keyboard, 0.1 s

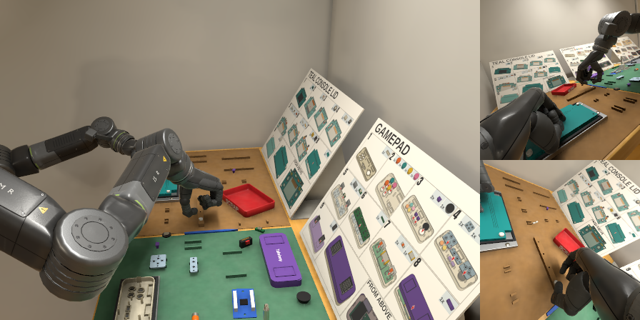R -95 514 858, 0 100 0, 72 0 69, 7, tips 17 31 106, 18 63 108, 6 43 74, -10 40 66, -21 39 59. L -227 513 1038, 40 76 -52, -86 51 9, 0, tips 21 -44 80, 17 -50 125, 6 -43 74, -10 -40 66, -22 -39 60. Base. Camera 538, 0 41 91, 100 1 0

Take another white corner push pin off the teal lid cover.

R> a13 r5 w16
